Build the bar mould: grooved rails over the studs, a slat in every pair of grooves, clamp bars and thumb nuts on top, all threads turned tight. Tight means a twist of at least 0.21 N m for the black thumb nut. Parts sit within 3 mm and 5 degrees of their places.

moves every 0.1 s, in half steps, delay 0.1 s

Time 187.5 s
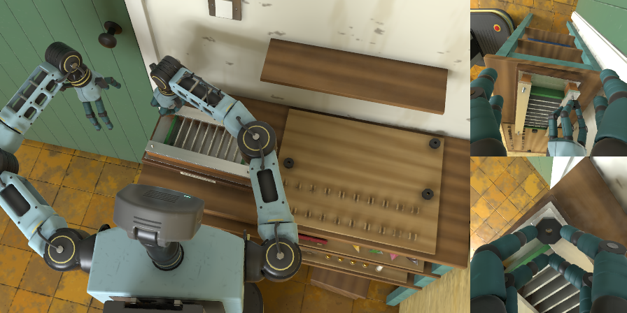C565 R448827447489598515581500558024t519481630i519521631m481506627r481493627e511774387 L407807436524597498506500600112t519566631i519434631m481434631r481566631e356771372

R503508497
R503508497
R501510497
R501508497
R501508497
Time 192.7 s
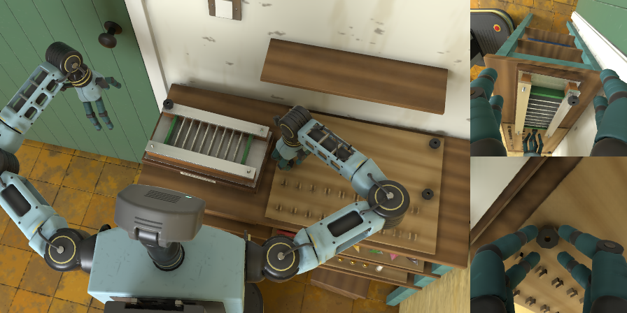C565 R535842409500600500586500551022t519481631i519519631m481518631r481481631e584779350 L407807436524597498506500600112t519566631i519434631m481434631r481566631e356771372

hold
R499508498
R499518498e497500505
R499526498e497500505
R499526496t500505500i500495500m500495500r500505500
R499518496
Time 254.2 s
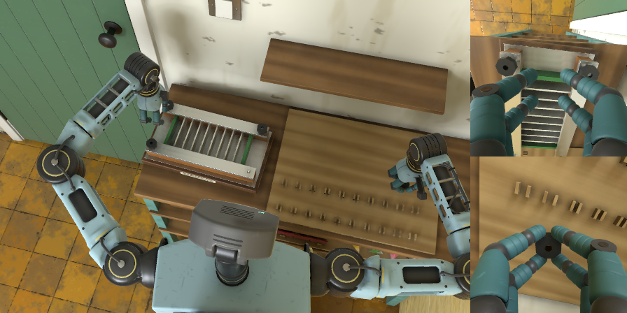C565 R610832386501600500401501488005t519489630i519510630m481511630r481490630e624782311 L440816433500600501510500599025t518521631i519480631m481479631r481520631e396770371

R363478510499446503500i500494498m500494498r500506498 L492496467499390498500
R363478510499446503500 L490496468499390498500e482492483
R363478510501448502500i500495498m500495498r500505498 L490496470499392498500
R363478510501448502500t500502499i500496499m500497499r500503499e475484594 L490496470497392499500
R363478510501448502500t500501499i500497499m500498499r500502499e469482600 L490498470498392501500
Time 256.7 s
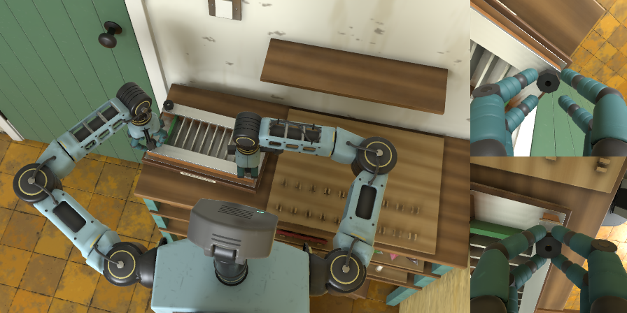C565 R505827396500600500497500400005t519490630i519511630m481510630r481490630e579776377 L435825417500600500406500466025t518521631i519480631m481479631r481520631e384772360

R504506499
R504508499
R503510497t500503499i500494498m500495498r500506498
R501510497i500495498m500496498r500505498
R501510497r500504498
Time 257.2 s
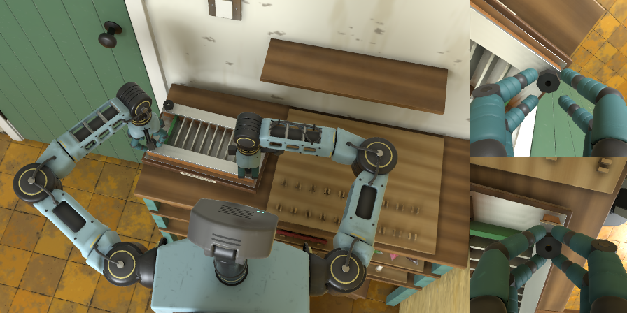C565 R505828396500600500497500400006t519490630i519511630m481510630r481490630e579777377 L435825417500600500406500466025t518521631i519480631m481479631r481520631e384772360

R501510497t499502499i500496498m500497499
R501508497
R501506497
Rt500503499i501494498m501495498r501505498
Rt500504498i500493497m501494497r500507497
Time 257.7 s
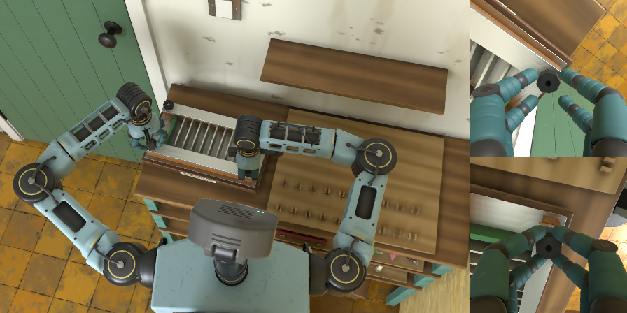C565 R505830396500600500497500400006t519489630i519511630m481511630r481490630e579777377 L435825417500600500406500466025t518521631i519480631m481479631r481520631e384772360

Rt500505498i500492497m500493497
Rr500508497
Rt499505498i501490496m501492497r501509496
Rt499506498
R502500499502482499500t500503499i500495498m500496498r500505498 L501502497500498500500t500499500i500501500m500501500r500499500
R502500499502448499500t501500500i500501500m500501500r500499500 L501508497500492500500
R502500499500418500500t500497500i500502500m500502500r500498500 L501514497500488500500
R501500497500402500500t500495500i500504500m500504500r500496500e500502500 L502516499500486500500
R502500499500400500500t499495500i500503500m500505500r500496500 L502518499500486500500
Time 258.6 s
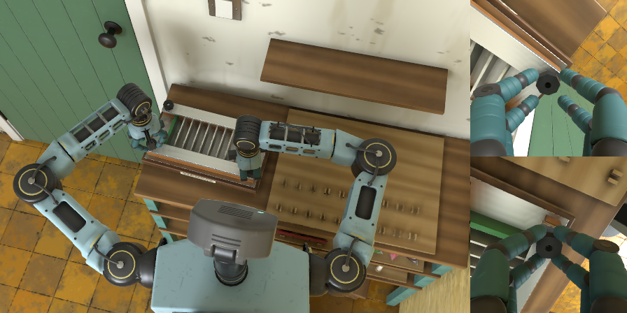C565 R505830396500600500521500402008t520489630i519514630m481511630r481488630e579778377 L435827417500600500407500463023t518520631i519481631m481480631r481519631e384772360

R501498497500398500500r500497500 L504518499500484500500
R501498497500398500500t499502501i500497501m500498501r500502501 L503514497500484500500t500495500i500505500m500505500r500495500
R501498497500398500500t500502501i500497501m500503501r500502501 L503506497500484500500
R502498499500444500500t500503501i500497501m500503501r500503501e500500500 L501502497500514500500t500494500i500505500m500505500r500495500
R502498499500524500500t500501500i500500501m500501500 L501500497500568500500t500494500i500505500m500505500r500495500
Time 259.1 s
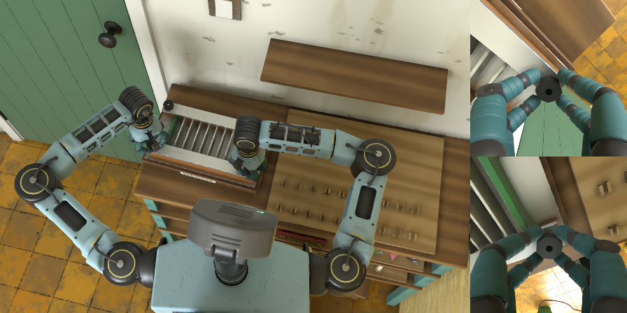C565 R505830396500600500583500444012t519486631i519515631m481514630r481486631e579779377 L435830417500600500412500452016t518516631i519484631m481483631r481516631e385773360

R501500497503598501500t500503498i500493497m500492498r500506497 L501500497500616500500t500499499i500502499m500502499r500498499
R501500497503638501500t500508497i500486494m500484495r500513494e502492499 L501498497500642500500t500494498i500509497m500509497r500490497e503500503
R503500497501648502500t500510495i500482491m500481492r500517491 L501498497500648500500t500490495i500515493m500516493r500484493
R501498497501650502500m500484493r500515493 L501498497500650500500t500488494i500518491m500519491r500481491
R501498497500650500500i500486493e500496500 L501498497500650500500
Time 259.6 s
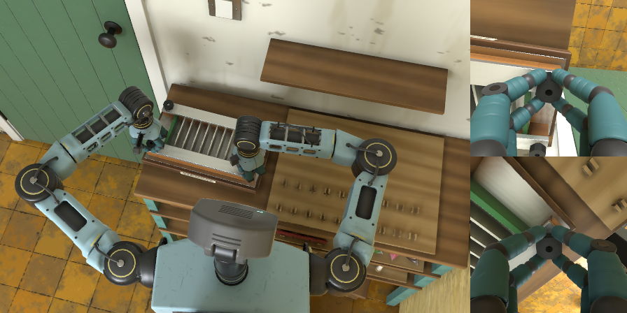C565 R505831397500600501529501404004t519490629i519510630m481511630r481490629e580778377 L435831417500600499407500537001t519509629i519492629m481490630r481510630e384774360

R501498497500650500500 L501496497502650499500t500492497i500514494m500515493r500485493
R501498497500650500500r500513494e500492500 L501496497502650499500i500514493
R501498497501650502500 L501496497502650499500t499492497m500515493r500484492
R502498499501650502500e497488499 L502496499500650500500t499493497i500514493m500514493r500485493
R502498499501650502500 L502498499500650500500i500513494m500513494r500486493e503500503
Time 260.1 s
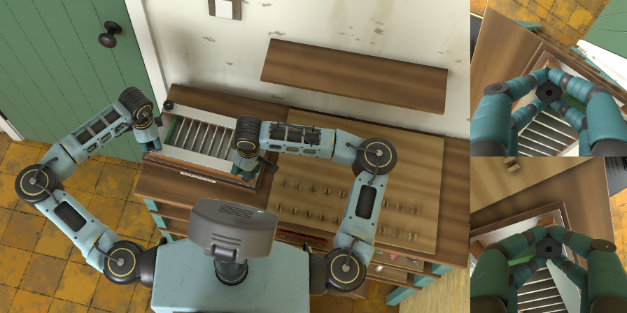C565 R505831396500600501426501433004t519490629i519510629m481511630r481490629e579776377 L435831417500600500493500600000t519507629i519492629m481492629r481509630e384775360

R500498500501650502500 L502496499500650500500t499495498i500512495m500511495r500487494
R500498500499652503500 L501498497500650500500i500511495r500488495
R502498499501652502500 L501498497500652500500t499496498i500510495m500510495r500489495
R502498499501650502500 L501498497500652500500t499496499i500510496m500510496r500490496
R502498499500650500500e498492501 L503498497499650498500i500509496m500509496e503496501
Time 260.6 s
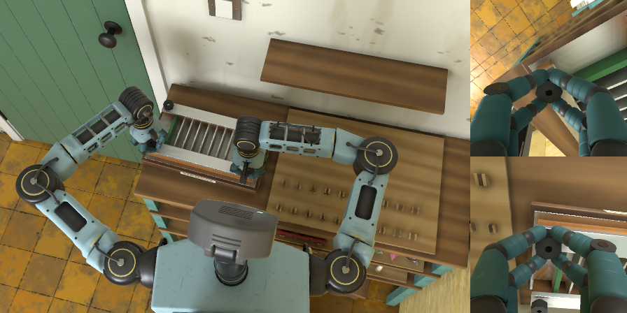C565 R505831396500600501407500538004t519490629i519510629m481510630r481490629e579775376 L435831417500600499587501549000t519507629i519492629m481491630r481509630e384776360

R502498499501650502500 L503498497501650497500t499496499i500508497r500491496
R502500499501650502500 L503498497499650498500m500508497
R502500499501650502500e499488498 L501498497500650500500t499497499i500507497m500507497r500493497
R502500499501650502500 L501498497500650500500t499498499i500505498m500505498r500494498
R502498499501650502500i500488495r500514493 L501500497500650500500t499499500i500504499m500504499r500495499
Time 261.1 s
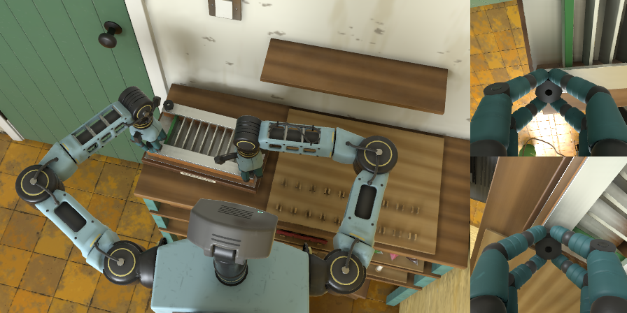C565 R505831396500600500494500600003t519490629i519509629m481510630r481490629e579772376 L435831418500600500582500443000t519507630i519492630m481491630r481509630e384776360

R502500499501650502500 L501500497500650500500t499500500i500503499r500496499
R502500499501650502500e497490499 L501500497500650500500m500503499e501500502
R502500499500650500500t500504498i500494497m500493497r500507497 L501500497500650500500t500501500i500502499m500502499r500498499
R502500499500650500500t500499500i500500499m500499500r500499500 L501500497500650500500t500505501i500497500m500498500r500502500
Rt500498500i500502500m500502500r500498500 Lt500509501i500492501m500493500r500508500
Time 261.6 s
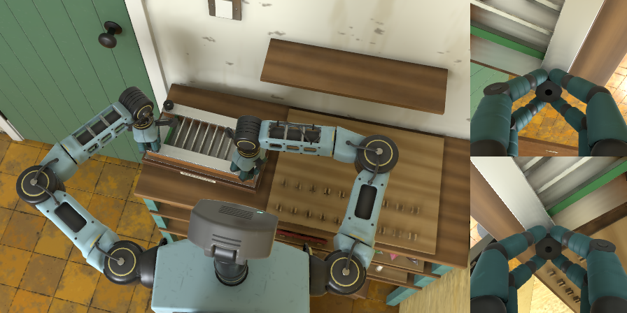C565 R505831396500600500581500558004t519490629i519510630m481511630r481490629e579771376 L435831417500600500495500400001t519508630i519491630m481490631r481510631e384777360

R501500497502502499500t500496500i500504500m500504500r500496500 L501500497500502500500t499510501i500490501m500491500r500509500
R501500497502414499500i500504500m500504500e498504501 L502500499500414500500t499509501i500490501m500491501r500509501e501496504
R501500497500364500500 L504498499500366500500t500504500m500492501r500504500
R501500497500352500500 L502498499500352500500t500501500i500498500m500497500
R501498497500350500500e503512501 L501498497500350500500m500499500
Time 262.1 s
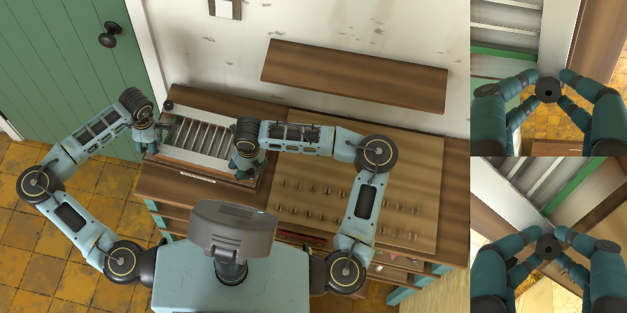C565 R505831396500600500574500567013t519485629i519515630m481515630r481485630e579772376 L435831417500600500507500400024t519520631i519480631m481480631r481519631e384777360

R502498499500350500500t500499500i500502500m500501500r500499500 L501498497500348500500i500501500m500501500
R502498499499350498500t500498501i500503501m500502501r500497501 L501498497500350500500e503490501
R502500499499350498500t500497501m500502501e501510502 L501498497500350500500
R501498497500350500500i500502501m500502501 L501498497501350502500
R501498497500350500500t499498501i500502501m500502500r500498501 L501496497501350502500
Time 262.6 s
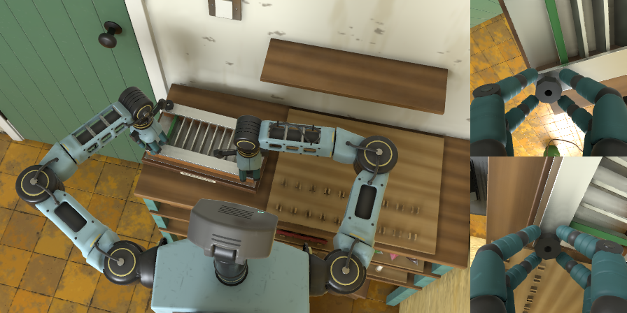C565 R506831397500600500482500598017t519483630i519517630m481517631r481483630e579774376 L435831417500600500588499453023t519519631i519480631m481480631r481519631e384776360

R501500497500350500500e498504501 L501498497500350500500
R501500497499350498500 L501498497500350500500
R501498497499350498500t500499500i500501500m500501500r500499500 L501498497500350500500
R501498497500350500500 L501498497501350502500
R502500499500350500500e500506500 L502498499501350502500
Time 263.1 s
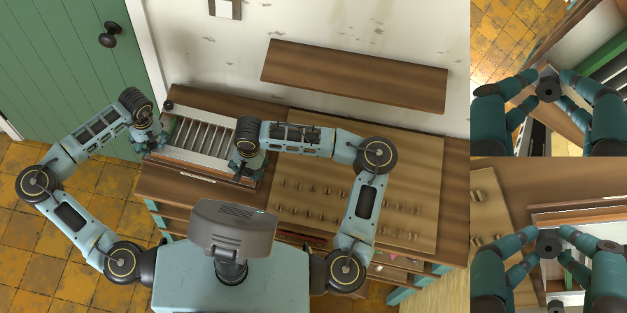C565 R505831396500600500401500515022t518481631i519519631m481519631r481481631e579776377 L435831417500600500573500568023t519519631i519481631m481480631r481519631e384775360

R501500497500350500500 L504498499500350500500e503494503
R501498497499350498500 L502498499500350500500
R501498497502350499500 L501498497500350500500
R501500497502350499500 L501500497498350501500
R502500499500350500500 L501498497500350500500e503492501
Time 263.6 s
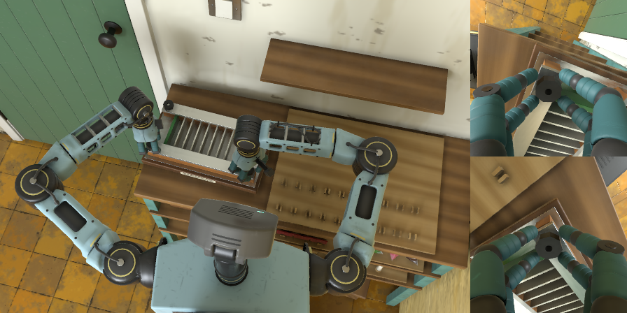C565 R505831396500600500435500424022t518480631i519519631m481519631r481481631e579776377 L435831417500600500481500598023t519519631i519481631m481480631r481519631e384775360

R502498499499350498500 L501498497500350500500
R501498497499350498500e496502501 L501498497500350500500
R501498497502350499500 L501498497498350501500
R501500497500350500500t500504500i500495500m500496500r500505500 L502498499500350500500t500495500i500505500m500505500r500495500
R501500497500350500500 L502498499500350500500
